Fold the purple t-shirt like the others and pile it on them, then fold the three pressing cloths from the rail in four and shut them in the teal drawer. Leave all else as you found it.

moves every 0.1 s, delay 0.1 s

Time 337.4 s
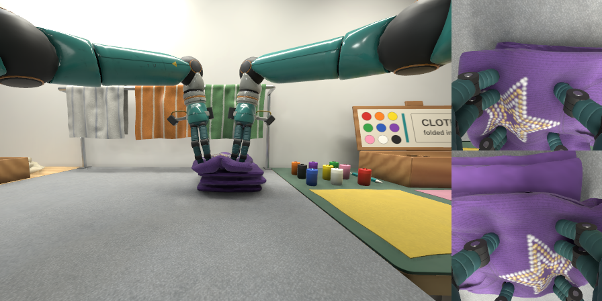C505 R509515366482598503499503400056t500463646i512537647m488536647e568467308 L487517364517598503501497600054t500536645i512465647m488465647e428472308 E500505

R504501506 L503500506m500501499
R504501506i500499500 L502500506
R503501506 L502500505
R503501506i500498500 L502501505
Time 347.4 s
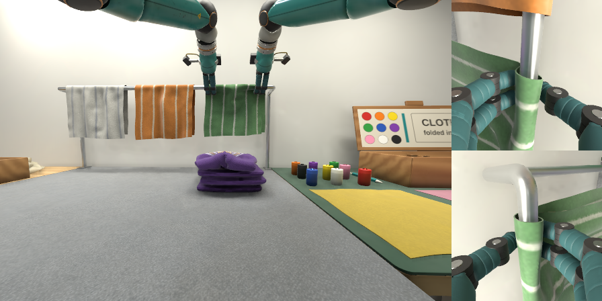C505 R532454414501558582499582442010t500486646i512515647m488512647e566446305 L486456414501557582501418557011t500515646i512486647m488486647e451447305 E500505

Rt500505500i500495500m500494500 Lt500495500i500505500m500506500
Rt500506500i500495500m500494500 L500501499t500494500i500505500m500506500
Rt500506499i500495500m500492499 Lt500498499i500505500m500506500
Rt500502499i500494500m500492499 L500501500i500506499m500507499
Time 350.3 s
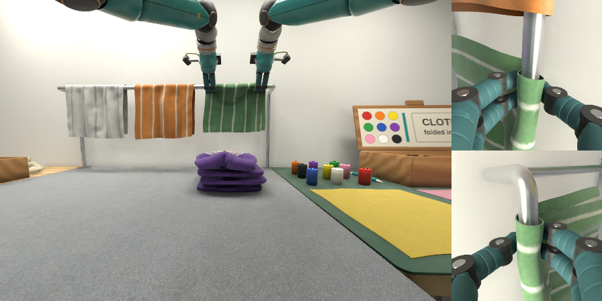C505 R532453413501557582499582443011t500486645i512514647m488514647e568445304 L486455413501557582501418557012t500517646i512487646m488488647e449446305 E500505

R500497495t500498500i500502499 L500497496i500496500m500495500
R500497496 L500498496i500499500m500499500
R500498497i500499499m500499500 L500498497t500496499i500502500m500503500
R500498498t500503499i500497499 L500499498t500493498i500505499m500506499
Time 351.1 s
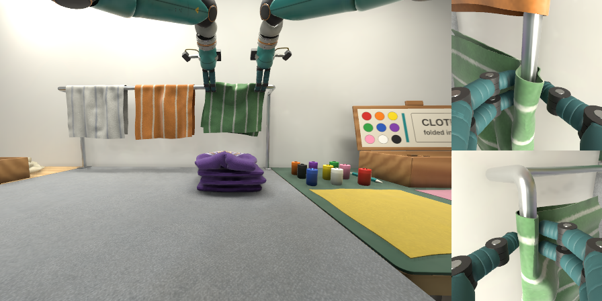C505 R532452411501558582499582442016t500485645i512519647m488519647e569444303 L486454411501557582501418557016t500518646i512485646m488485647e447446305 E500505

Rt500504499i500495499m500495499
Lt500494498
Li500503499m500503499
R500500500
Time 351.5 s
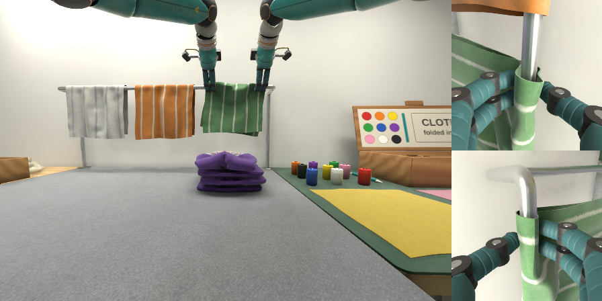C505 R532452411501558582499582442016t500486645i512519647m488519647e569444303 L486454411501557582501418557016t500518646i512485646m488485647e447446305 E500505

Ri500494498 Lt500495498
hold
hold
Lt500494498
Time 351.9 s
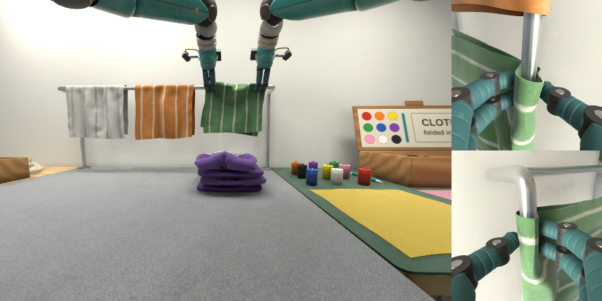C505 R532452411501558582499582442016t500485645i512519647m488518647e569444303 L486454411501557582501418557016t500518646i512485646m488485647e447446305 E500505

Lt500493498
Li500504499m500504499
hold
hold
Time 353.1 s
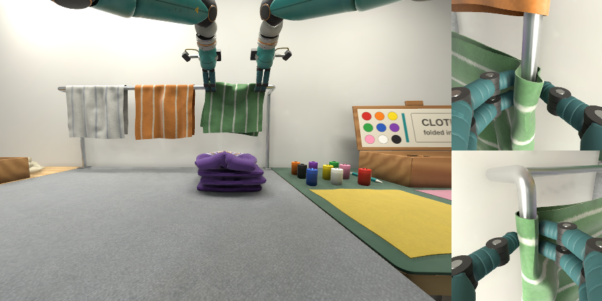C505 R532452411501558582499582442016t500485645i512519647m488518647e569444303 L486454411501557582501418557016t500518646i512485646m488485646e447446305 E500505

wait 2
Ri500495499
R500501501t500500499i500498499m500498499
R500502503t500495500i500501499m500501499 Lt500494498i500503499m500503499
R500503505t500493501i500502500m500503500
R500503505t500493501
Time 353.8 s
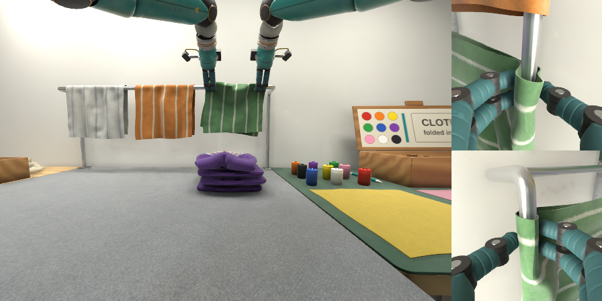C505 R532452412501557582499582443019t500483645i512519646m488519646e568445304 L486454411501557582501418557016t500518646i512485646m488485647e447446305 E500505

R500503504i500502500
R500503504t500498500i500501500
hold
hold
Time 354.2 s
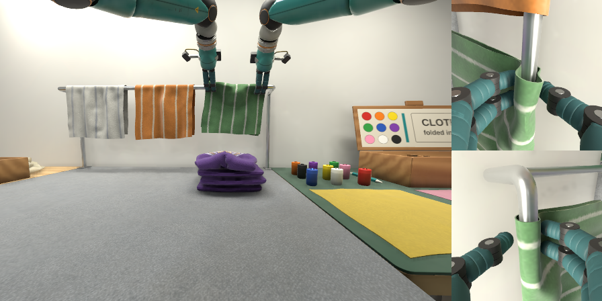C505 R532454413501558582499582442026t500478646i512521647m488521647e567445304 L486454411501557582501418557016t500518646i512485646m488485647e447446305 E500505

hold
hold
R500500501
hold
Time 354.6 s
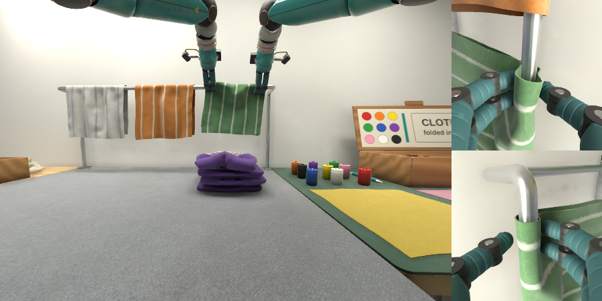C505 R532454413501558582499582442026t500478646i512521647m488521647e567445304 L486454411501557582501418557016t500518646i512485646m488485647e447446305 E500505

Rt500504500i500497500m500496500
Rt500505500i500495500m500495500
Rt500505500m500495500
Rt500505500i500495500m500494500
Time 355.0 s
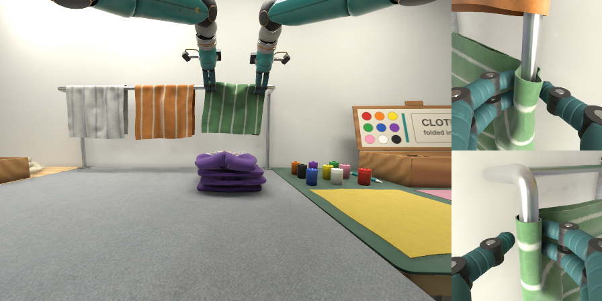C505 R532454414501558582499582442020t500481646i512518647m488518647e566445304 L486454411501557582501418557016t500518646i512485646m488485647e447446305 E500505

Rt500505500i500495500m500494500
Rt500505500i500495500m500494500
Rt500505500i500495500m500494500
Rt500505500i500495500m500494500
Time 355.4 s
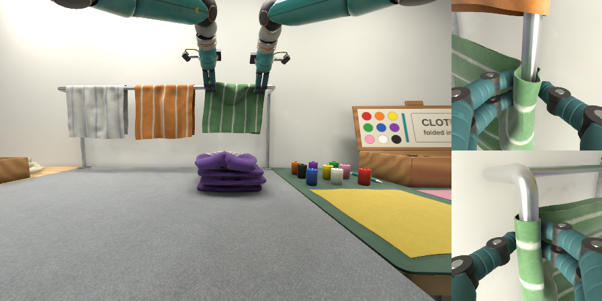C505 R532454414501558582499582442009t500487646i512513647m488512647e566445304 L486454411501557582501418557016t500518646i512485646m488485647e447446305 E500505

Rt500505500i500495500m500493499
Rt500505500i500494500m500493499
Rt500506500i500493500m500492499
Rt500502499i500492499m500496498
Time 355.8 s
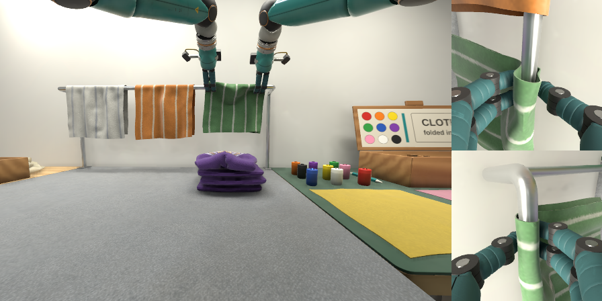C505 R532454414501558582499582442003t500490647i512511648m488510648e567445304 L486454411501557582501418557016t500518646i512485646m488485647e447446305 E500505

Rt500504498i500495498m500494498
Rt500509496i500492496m500491496 Lt500495498
Rt500510496i500491496m500490496
hold
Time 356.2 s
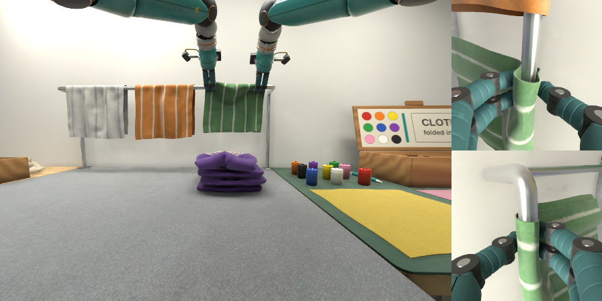C505 R532454414501558582499582442002t500490646i512510648m488509648e567445304 L487454411501557582501418557016t500518646i512485646m488485647e447446305 E500505

Lt500494498
Lt500493498
Li500504499m500504499
hold
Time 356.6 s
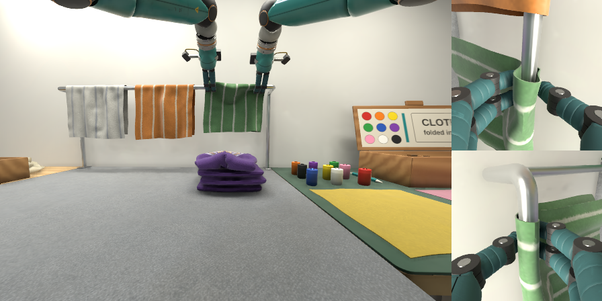C505 R532454414501558582499582442002t500491646i512510648m488509648e566445304 L486454411501557582501418557016t500518646i512485646m488485647e447446305 E500505

hold
Li500503499
Lt500494498m500503499
hold
Lt500495498
hold
hold
R500499499 Lt500494498
Lt500493498
Lm500504499
Li500504499
hold
Li500503499m500503499
Lt500494498
hold
Lt500495498
hold
hold
Lt500494498
Lt500493498
Li500504499m500504499
hold
hold
hold
Lt500494498i500503499m500503499
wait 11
R500498498
R500497497
Rt500509497m500491497
R500496496i500492497
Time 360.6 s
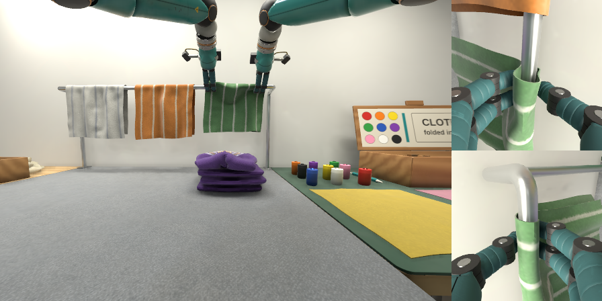C505 R532454413501558582499582442002t500490647i512510648m488509648e567445304 L487454411501557582501418557016t500518645i512485646m488485647e447446305 E500505

R500496495
R500495495
hold
hold
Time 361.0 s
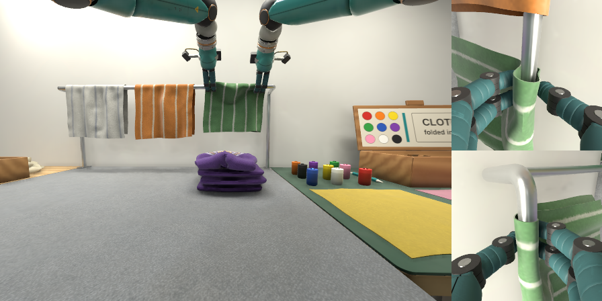C505 R533454413501558582499582442003t500489647i512510648m488509649e567445304 L487454411501557582501418557016t500518645i512484646m488485647e447446305 E500505

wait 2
R500495495t500508497i500493497m500492497
R500494494t500503497i500497497m500498497
R500493493t500497498i500503498m500503498
R499493492t500495498i500504498m500505498
R499493493i500502498m500503498
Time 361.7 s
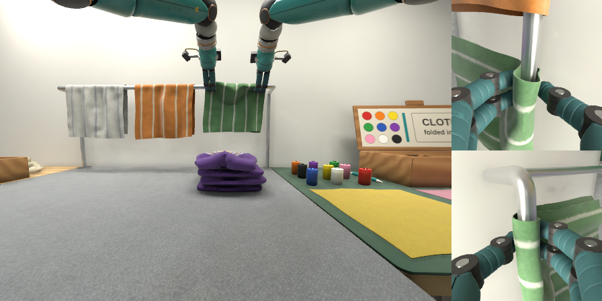C505 R533453412501558582499582442012t500486647i512515648m488514649e569445304 L486454411501557582501418557016t500518646i512484646m488485647e447446305 E500505

R499495495t500498498m500500497
R500497497i500497498
Rt500501500i500496498
R500499500t500503500m500496499
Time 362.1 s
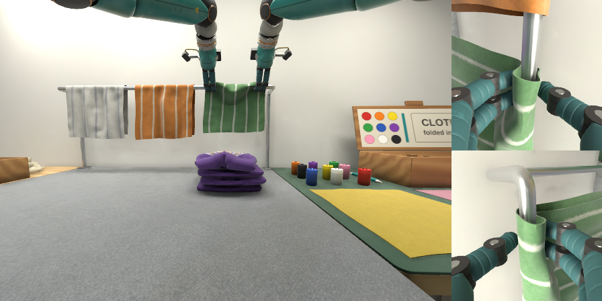C505 R532451410501558582499582442018t500483645i512518647m488518647e570444303 L486454411501557582501418557016t500518646i512485646m488485647e447446305 E500505

Rt500506499i500494498m500494499
hold
hold
hold
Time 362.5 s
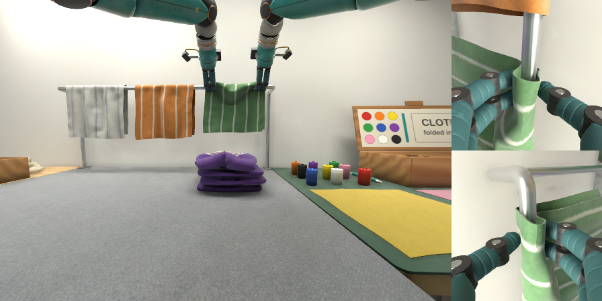C505 R532451410501558582499582442016t500485645i512518647m488518647e570444303 L486454411501557582501418557016t500518646i512485646m488485647e447446305 E500505

hold
hold
hold
hold
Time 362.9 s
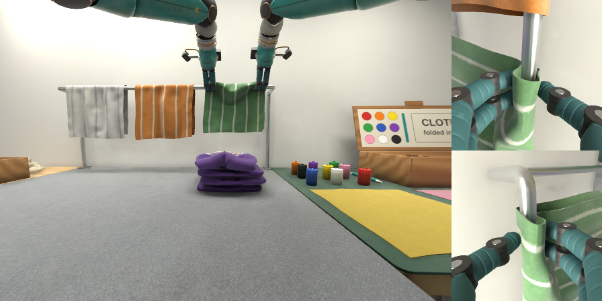C505 R532451410501558582499582442016t500485645i512518647m488518647e570444303 L486454411501557582501418557016t500518646i512485646m488485647e447446305 E500505

hold
hold
hold
hold
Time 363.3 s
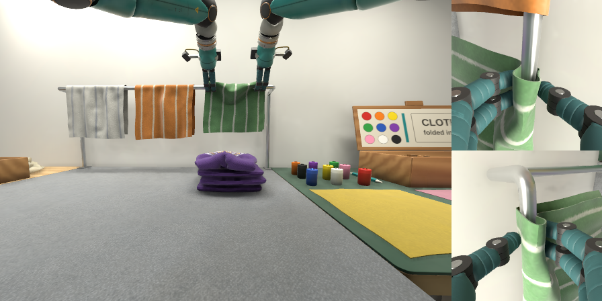C505 R532451410501558582499582442016t500485645i512518647m488518647e570444303 L486454411501557582501418557016t500518646i512485646m488485647e447446305 E500505

hold
hold
hold
R500499500 L500500499
R500499499t500506498i500492498m500491498 L500499498t500491497i500506498m500506498
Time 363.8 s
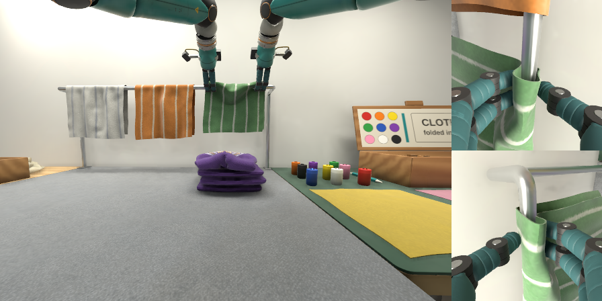C505 R532451410501558582499582442016t500486645i512518647m488518647e570444303 L487453411501557582501418557016t500518646i512485646m488485647e447446305 E500505

R500498498t500507497m500491497 L499499498t500490497
Ri500491497 L500498498
R500499499 L500499498t500491497i500505498
R500500500t500501500i500494499m500495499 L500500499i500505499m500506498
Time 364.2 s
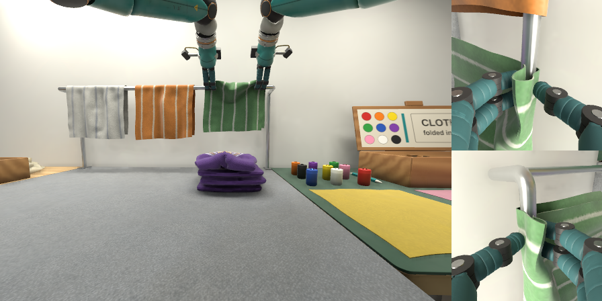C505 R532450409501557582499582443007t500491643i512515646m488514646e571444303 L487452410501557582501418557006t500512644i512488645m488488646e446445305 E500505

R501500501 L499501500t500495498
R501500500 L500500500
R501500500t500502499i500494498m500495498 L500500499i500503499
R501500500t500503499i500493498m500494498 L500500499t500495499i500504499m500503499
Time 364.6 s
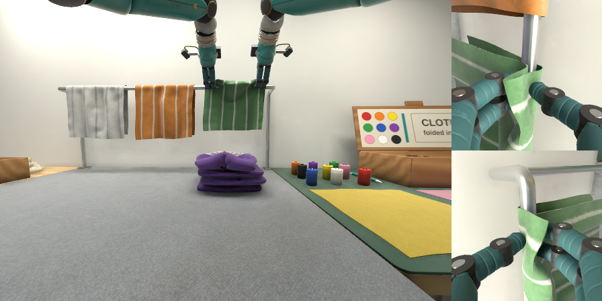C505 R532450408501558582499582443006t500490643i512514646m488513646e571443303 L486452409501557582501418557003t500510643i512489645m488491645e445445305 E500505

Rt500504499
R500500500 L500499499
R500500500 Lm500503500
R500500500t500503499i500495498m500496499 L500499500t500496498i500504498
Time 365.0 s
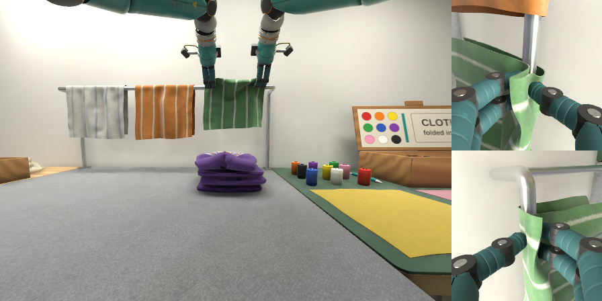C505 R532449408501557582499582443002t500492643i512511646m488510645e572443303 L486452408501557582501418557001t500509644i512490645m488491645e444445305 E500505

Rm500496499 L500499500
R500500500 L500499499t500496499i500504499m500504499
Lt500496499i500504499
R500500499i500496499
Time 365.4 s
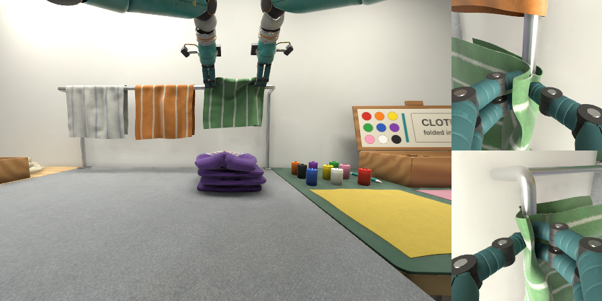C505 R532449408501557582499582443000t500492643i512510645m488510645e572443303 L486451408501557582501418557000t500509644i512491645m488492646e444445305 E500505

Rt500503499 L500500499t500495498
L500499499i500505498
R500500499m500496499
Ri500496499 L500499499
